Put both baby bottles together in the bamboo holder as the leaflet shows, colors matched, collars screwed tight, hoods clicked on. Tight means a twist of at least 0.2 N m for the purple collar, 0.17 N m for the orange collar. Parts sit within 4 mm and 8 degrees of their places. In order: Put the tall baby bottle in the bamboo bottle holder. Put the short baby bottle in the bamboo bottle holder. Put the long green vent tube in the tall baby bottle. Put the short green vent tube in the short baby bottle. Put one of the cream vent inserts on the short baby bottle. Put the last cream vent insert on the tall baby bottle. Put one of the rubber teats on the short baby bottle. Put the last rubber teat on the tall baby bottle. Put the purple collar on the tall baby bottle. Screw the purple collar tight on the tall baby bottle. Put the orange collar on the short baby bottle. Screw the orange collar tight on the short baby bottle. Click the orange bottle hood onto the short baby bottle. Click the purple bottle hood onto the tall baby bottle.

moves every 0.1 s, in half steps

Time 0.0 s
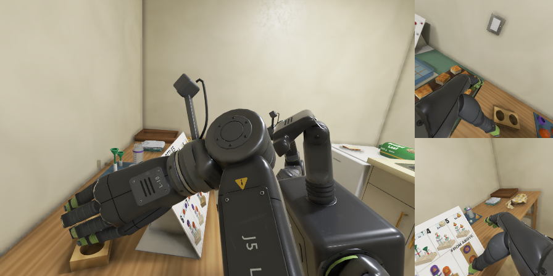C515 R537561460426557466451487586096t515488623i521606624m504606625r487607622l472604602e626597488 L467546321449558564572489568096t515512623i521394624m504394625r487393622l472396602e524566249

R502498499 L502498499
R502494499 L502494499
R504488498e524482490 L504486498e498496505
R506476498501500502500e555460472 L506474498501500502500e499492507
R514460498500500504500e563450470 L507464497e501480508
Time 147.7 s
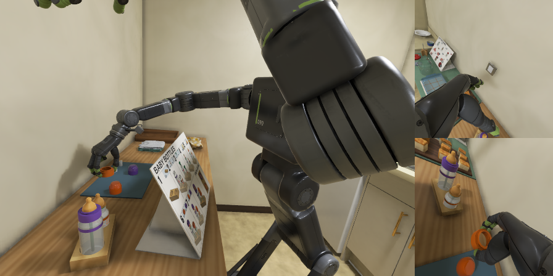C515 R411587419499600500445500416044t515516625i524575626m506576626r490542557l479541552e475521497 L456474327430558541543489590096t515512623i521394624m504394625r487393622l472396602e535507297

R541456398500466500500e479488442
R541460396500468498500r500502499l500501499e483494438
R541464396498470498500e483492432
R541468398498472500500e485498428
R541476398500476500500e489498424
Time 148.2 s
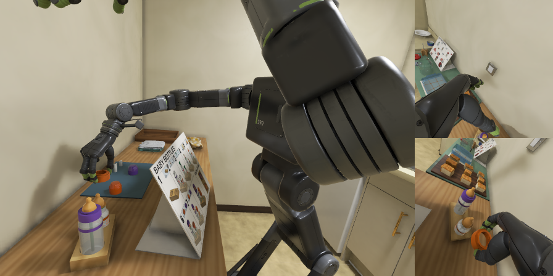C515 R420578394500600500469500405044t515516624i524575626m506576626r490543556l478542551e470519482 L456474327430558541542489590096t515512623i521394624m504394625r487393622l472396602e535507297

R539490402500480500500e491506418
R529510424500488500500e497510434
R521522452
R512520480
hold
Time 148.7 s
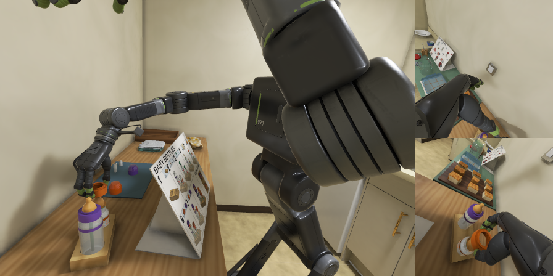C515 R425581380500600500476500403044t515516625i524575626m506576626r490543556l478542551e469521469 L456475326430558541542489590096t515512623i521394624m504394625r487393622l472396602e535507297

R500498502
hold
hold
Re500496498
Re498480498
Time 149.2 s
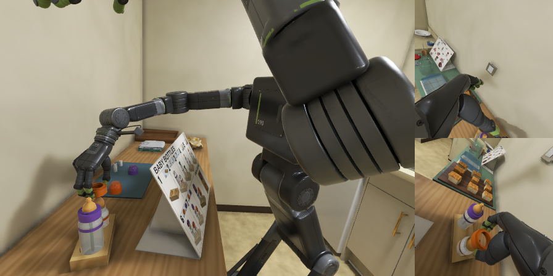C515 R425581380500600500475500403044t515516624i524575626m506576626r490543556l478542551e469521469 L456474327430558541542489590096t515512623i521394624m504394625r487393622l472396602e535507297

Re496470494
Re496468492
hold
R502498502
hold
hold
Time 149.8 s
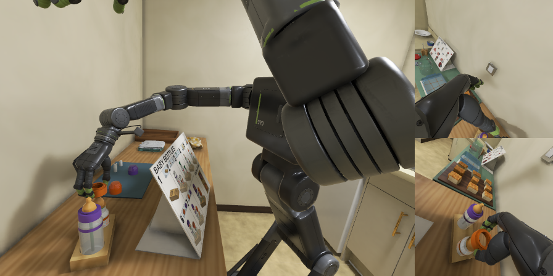C515 R425581380500600500475500403044t515516624i524575626m506576626r490543556l478542551e468515468 L456474327430558541542489590096t515512623i521394624m504394625r487393622l472396602e535507297

hold
R504508504496500506500t500524495
R506518506492500510500
R508526510490500512500
R508526510488500514500e502510526
R506526508488500514500e502508522
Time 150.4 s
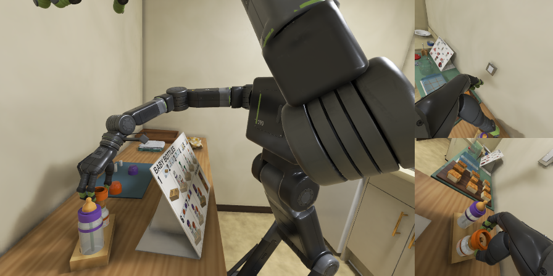C515 R425585381494600495476494403044t514516624i524575626m506576626r490543556l478542551e469517473 L456474327430558541543489590096t515512623i521394624m504394625r487393622l472396602e535507297

R508526506488500512500
R506524504492500508500
R506520502
R500512500
R498506500
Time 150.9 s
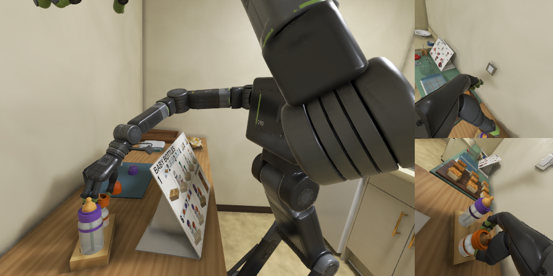C515 R426592381486598489476486404044t514516624i524575626m506576626r490543556l478542551e469520475 L456474327430558541542489590096t515512623i521394624m504394625r487393622l472396602e535507297

R498502498
hold
R500502498502500498500
R498502498504500496500
R496502498506500492500
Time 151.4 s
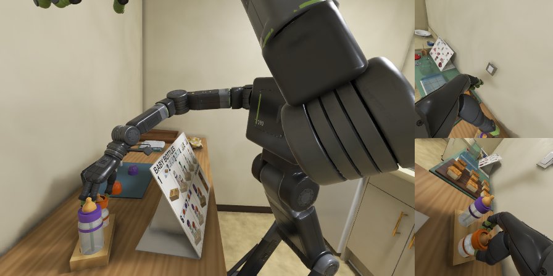C515 R425592380487599490476487404044t514516624i524575626m506576626r490543556l478542551e469521473 L456474327430558541542489590096t515512623i521394624m504394625r487393622l472396602e535507297

R496500498508500490500t502524495m500487496
R498502498512500488500
R500502498512500488500
R502502500510500488500
R502502502506500490500
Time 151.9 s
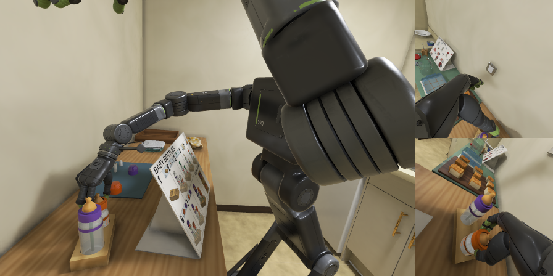C515 R425594380497600498476497403044t514516624i524575626m506576626r490543556l478542551e469522467 L456475327430558541542489590096t515512623i521394624m504394625r487393622l472396602e535507297

hold
R502500502502500498500
hold
hold
hold
R502496502t503524495
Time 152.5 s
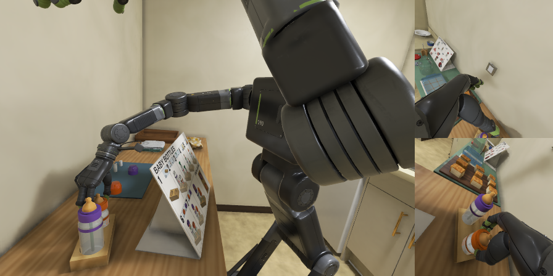C515 R425594380500600500476500403044t514516624i524575626m506576626r490543556l478542551e469523466 L456474327430558541542489590096t515512623i521394624m504394625r487393622l472396602e535507297

Rt504528493i499486497m500485495
R500500502500502500500t504534490i498483496m500482494
R500506502500504500500t503535489
R502508502500506500500m499482494
R502508502500512500500e500490498
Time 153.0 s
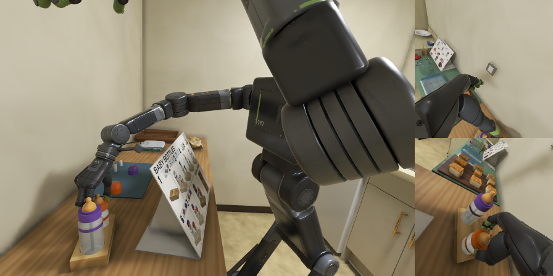C515 R425595380500600500473500404043t515517624i524575625m506576625r490543556l478542551e469523466 L456474327430558541542489590096t515512623i521394624m504394625r487393622l472396602e535507297

R502508502500528500500e496470496
R502508502500544500500t502533491m500483495e494448490
R502508504500552500500e494444482
R502510504502554500500t502531492i499485497m500484495e498462482
R504510504502560498500e500494488
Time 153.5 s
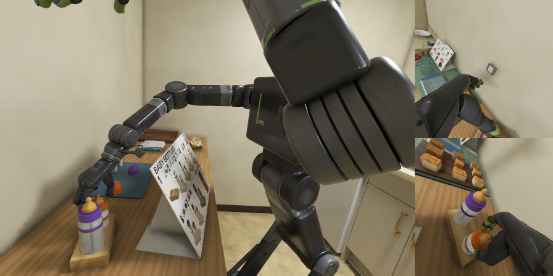C515 R424595380500600500447499415043t515516624i524574625m506575625r490543556l478542551e468512464 L457474327430558541542489590096t515512623i521394624m504394625r487393622l472396602e535507297

R504510504502568498500e502532496
R502510504500574500500t503530493i498486498m499485496e506550500
R502510504500584500500t504529493i498487497
R502510504500600500500
R502510504502614500500
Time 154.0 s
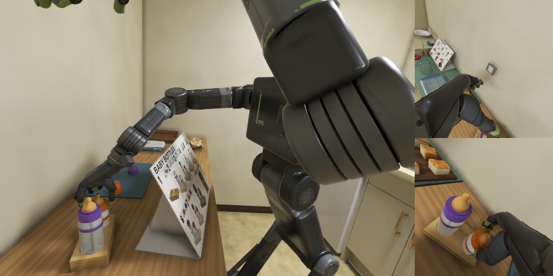C515 R424595380500600499405500468043t515516624i524574625m506575625r490543556l478542551e469519460 L457474327430558541542489590096t515512623i521394624m504394625r487393622l472396602e535507297

R502510504502620500500t503530493e523526398
R502510504502618500500t503532492i498486497m500484495e533526390
R502508504502614500500
R504508504502596500500t504533491i498486497e551540397
R506510504502558500500e539532438
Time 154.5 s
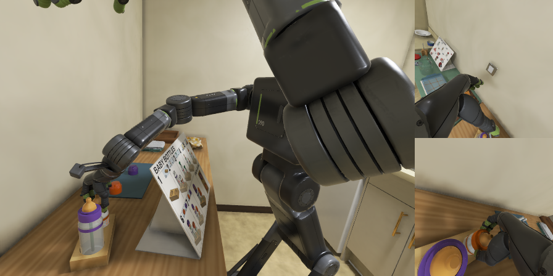C515 R424595380500600500418500557043t514516624i524574625m506575625r490543556l478542551e477526436 L457474326430558541542489590096t515512623i521394624m504394625r487393622l472396602e535507297

Ri498485497
R504508506500504500500t505533491
hold
Rt503529493i499487497m500486496
R504502504t501512498i499494499m500494498
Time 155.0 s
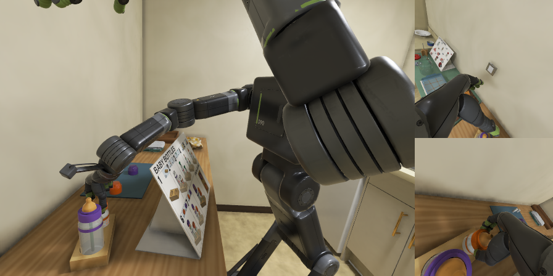C515 R424595380499600500423499564043t515516624i524574625m506575625r490543556l478542551e478527433 L457474327430558541543489590096t515512623i521394624m504394625r487393622l472396602e535507297

R504496504t499500500i500501500m500501500
R502494502t499499500m500501500e502506500
R502496502500498498500t499499500i500501500m500501500e502510500
R502498502500466500500t500499500i500502500m500502500
R502498504500424500500t500496500i500504500m500504500
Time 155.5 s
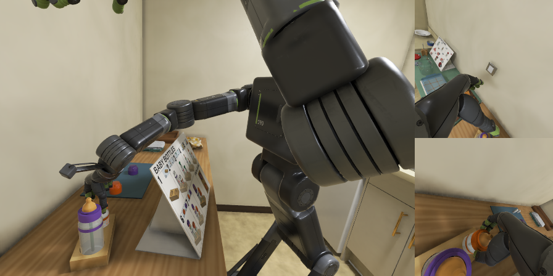C515 R424595380500600500420500559049t515513624i524577625m506578625r490543556l478542551e477528435 L456475326430558541542488590096t515512623i521394624m504394625r487393622l472396602e535507297

R502496504500392500500t500494500i500509500m500508500r500499502l500499501
R502496504498382500500t500496500i500507500m500506500r500498506l501498505e463482612
R502496502498380500500i500503500m500503500r500498504l500498504
R502498502498380500500r500498506l501498504
R502498502498388500500r500499505l501498503e491488574
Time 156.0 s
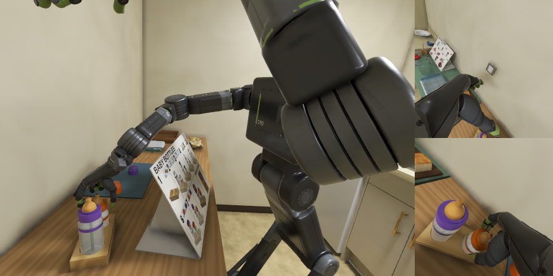C515 R425595380500600501402500479061t515509624i524585625m506585625r490541560l478539555e470525461 L456474327430558541543489590096t515512623i521394624m504394625r487393622l472396602e535507297

R502496502498406500500t500501500
R502496502498416500500l500500502
R500496500498424500500r500500501
R498496500498428500500r500500501
R498496500498432500500l500501501
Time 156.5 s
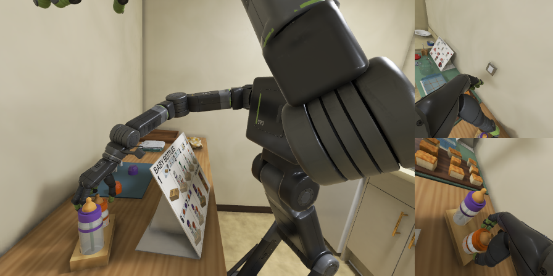C515 R425595380500600501448501415060t515509624i524584625m506585625r490540565l479538559e470524468 L456474327430558541542489590096t515512623i521394624m504394625r487393622l472396602e535507297

R500498502498438500500
R502498502498458500500
hold
R502498502500494500500
R502496502
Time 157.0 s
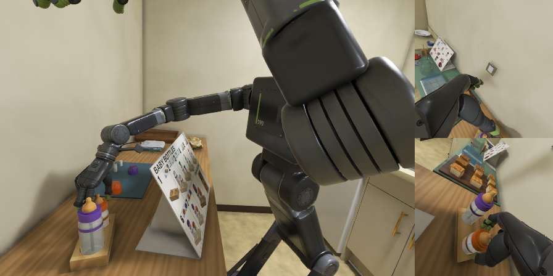C515 R425595380500600500475500403060t515509624i524584625m506585625r490540566l478539559e471528467 L456474327430558541542489590096t515512623i521394624m504394625r487393622l472396602e535507297

hold
hold
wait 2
R500498504
R500498506
hold
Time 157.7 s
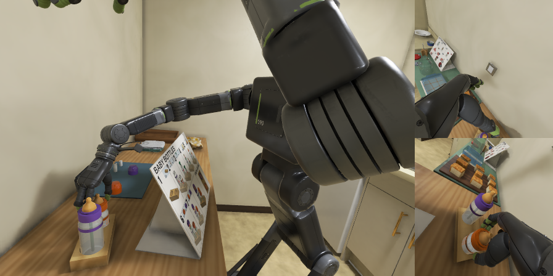C515 R424595380500600500476500403060t515509624i524584625m506585625r490540566l478539559e471528467 L456474327430558541542489590096t515512623i521394624m504394625r487393622l472396602e535507297

hold
hold
R504498498500502502500t500503500i500497500m500497500
R504498496t500509500i500491500m500492500
R504498496500504502500t500512500i500488500m500488500
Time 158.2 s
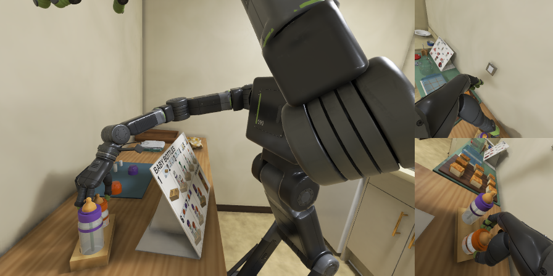C515 R425595380500600500475500403049t515514624i524578625m506579625r490540566l478539559e471528467 L456474327430558541542489590096t515512623i521394624m504394625r487393622l472396602e535507297

Rt500503500i500496500m500495500
R502502502500506500500t501509499i499498499m500498499r500500499l501500499
R500504504500512500500t502523495i498492498m500493497r500500497l501500498
R500506502500532500500t504535491i498485497m500487496l501500497e496480504
R502508502500550500500t503533491m500486496r500500497e494482502
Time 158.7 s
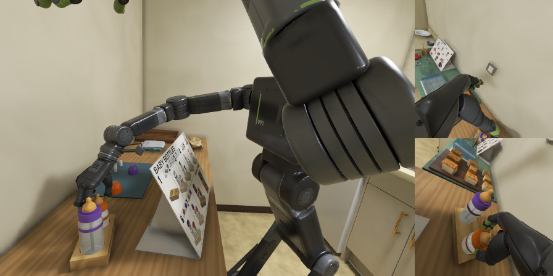C515 R424595380499600500461500408044t515517624i524577625m506577624r490540563l479539557e470526467 L457474327430558541543489590096t515512623i521394624m504394625r487393622l472396602e535507297

R504508502500564498500t503534491i499482497m499484496r500500497l501500497e500502506
R504510502500572498500r500500497e506530502
R502510502500582500500t504534490r500500497l500500498e508536490
R500510502502590500500t505534490r500500497l500500498e508526470
R500510502502602500500
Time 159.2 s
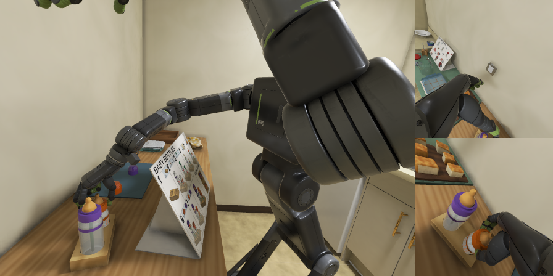C515 R425595380500600500418500443043t513517624i525576625m506576624r490540559l479539554e471529467 L457474327430558541542489590096t515512623i521394624m504394625r487393622l472396602e535507297

R502510502502612500500
R502510504502618500500t506534490r500501498l500501499
R502510504502620500500e527518390
R502510504502618500500e537512380
R502510504502612500500m500485496r499501499l500501499e547506373
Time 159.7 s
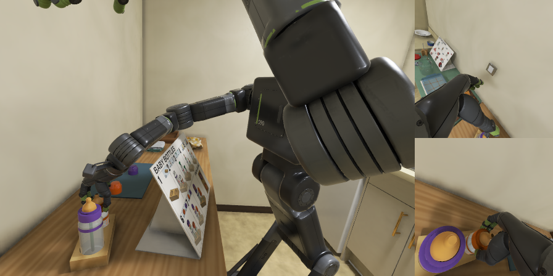C515 R424596380500600500409500542043t514517624i524576625m506576624r491541557l479540552e475533445 L457475326430558541542489590096t515512623i521394624m504394625r487393622l472396602e535507297

R504510504502582500500
R504508504502542500500
Ri497483496r500502499l500501500
hold
hold
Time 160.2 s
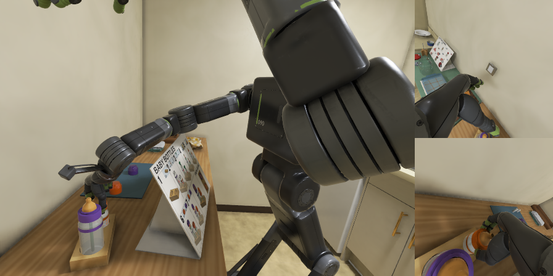C515 R424596380500600500423500564044t514517624i523576625m506576625r490543556l478542551e480533433 L456474327430558541542489590096t515512623i521394624m504394625r487393622l472396602e535507297

R504500504t503523495i499488498m500490498
R504494504t500506500i500497500m500498500r500499500
Rt499499500i500501500m500501500
R502496504500494500500t499499500i500501500m500501500
R502498504500460500500t500499500i500502500m500502500
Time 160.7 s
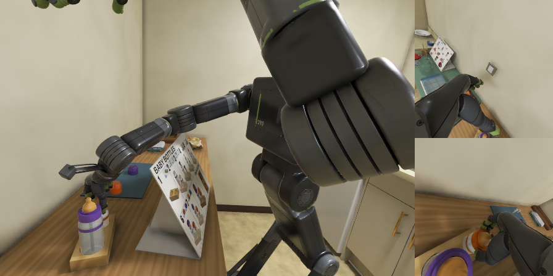C515 R424595380500600501423500564048t514515624i524578625m506578625r490542556l478542551e480533434 L456475326430558541543488590096t515512623i521394624m504394625r487393622l472396602e535507297

R502498504500422500500t500498500i500502500m500502500
R502498504500394500500t500493500i500507500m500507500r500499502l500499502e459492612
R502498504498382500500t501494500r500499506
R502496502498378498500i500504500r500500505l501498505
R502498502498380498500t501499500m501500500r500499503l500499504e483484592
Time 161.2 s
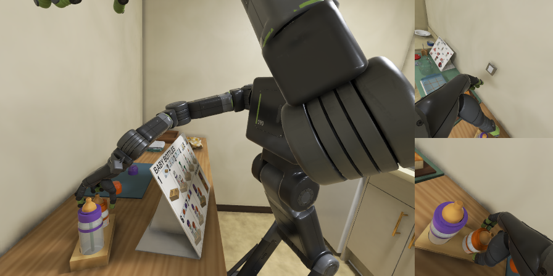C515 R425596380500600501403501477061t515509625i524585625m506585625r490541561l478540555e472532458 L456474327430558541543489590096t515512623i521394624m504394625r487393622l472396602e535507297

R502494500498390500500i500499500r500500502l500500503
R500496500498404500500t500501500m500499500r500500502l500500503e490474542
R502496500498414500500r500500503l501500502
R498496502498422500500
R498496502498426500500r500500502l501500501
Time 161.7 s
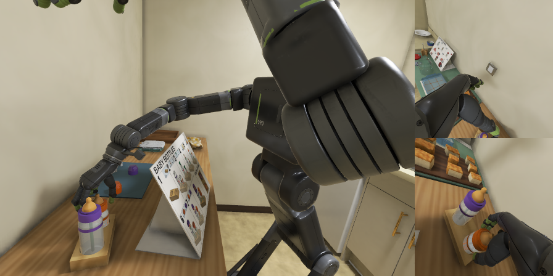C515 R425596380500600501445501416060t515509625i524584625m506584625r490541565l479540558e470527469 L456474327430558541542489590096t515512623i521394624m504394625r487393622l472396602e535507297

R498496502498430500500r500500502
R500496500498440500500l500499501
R502496500498464500500r500499501
hold
hold
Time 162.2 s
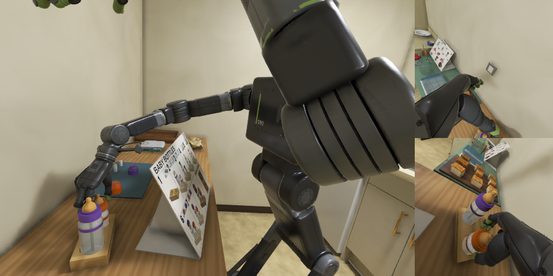C515 R425595380500600500476500403060t515509625i524584625m506584625r490540566l479539560e471530466 L456475327430558541542489590096t515512623i521394624m504394625r487393622l472396602e535507297

hold
Re498490498
Re494478494
Re492470492
Re494468492
Re494470490
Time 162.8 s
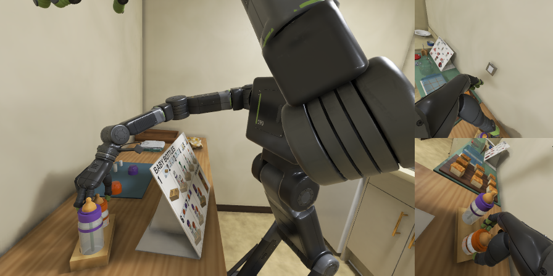C515 R425595380500600500475500403060t515509625i524584625m506584625r490540566l479539560e470525466 L456474327430558541542489590096t515512623i521394624m504394625r487393622l472396602e535507297

hold
hold
hold
R502498504500502500500t500503500i500496500m500496500
Rt500509500i500490500m500491500
R502498504500502500500t500512500i500488500m500488500
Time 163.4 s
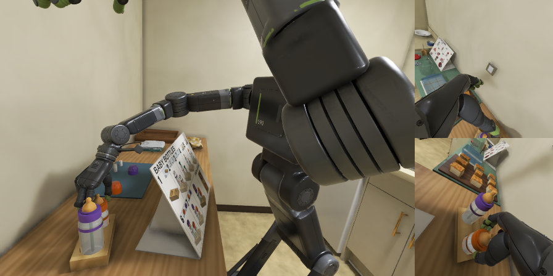C515 R424595380500600500475500403052t515513625i524580625m506580625r490540566l479539560e470523466 L456474327430558541542489590096t515512623i521394624m504394625r487393622l472396602e535507297

R502498502500502500500t500511500i500495500m500493500
R502502502500506500500t500504499m500499499
R502506502500512500500t501518496i499492498m500493497r500500498l500501498
R502508502500528500500t503530492i498484496m500486495r500500497l501500497e496476496
R502508504500544500500t504533491i498483497m500484496r500500497l501501497
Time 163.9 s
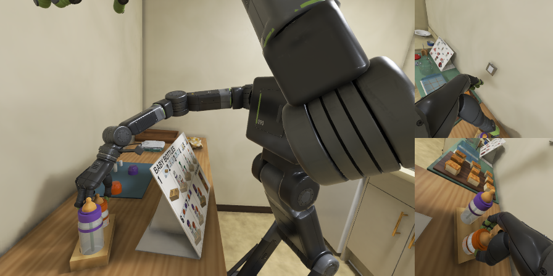C515 R424596380500600500466500406044t514517624i524576625m506576624r490540565l479539558e469521466 L457474327430558541542489590096t515512623i521394624m504394625r487393622l472396602e535507297

R502508504500554500500t504534490i498482496m500483495r500500497l501501497
R504508504500556500500m499483496r500500497e498468488
R504508502500556500500i498481496r500500497l500500498e500488488
R504508502500558500500t505533490r500500497l500500498e500506484
R502508502502574498500e504528480
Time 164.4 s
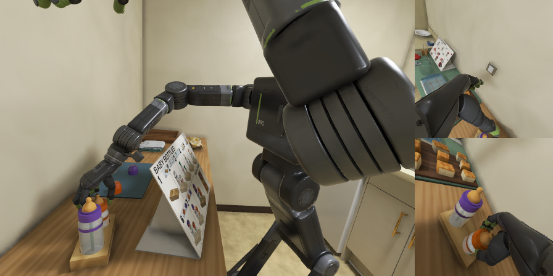C515 R424596380500600500428499430043t514517624i525576625m505576625r490540560l479540554e468513463 L456475326430558541542489590096t515512623i521394624m504394625r487393622l472396602e535507297

R502508504502592500500r500501497l500501498e508534470
R502508504500604500500e509534446
R504508502500606500500e515524428
R504508504502606500500t504533491r499501499l500501499e521526412
R504508504502608500500e529528402
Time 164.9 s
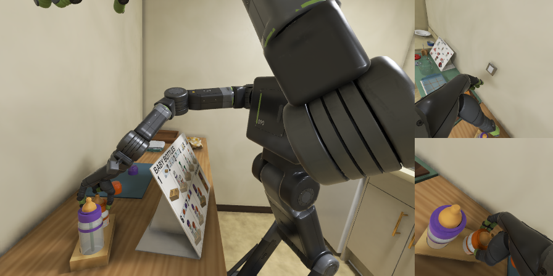C515 R424596380500600499400500504043t515517624i525576625m505575625r490541557l478541552e471519451 L457474327430558541542489590096t515512623i521394624m504394625r487393622l472396602e535507297

R502508504502608500500e539534394
R502508502500602500500t503533491i497482496m500485495r500501499l500500499e549546391
R504508504502570498500e543540424
R506508504502534498500
hold
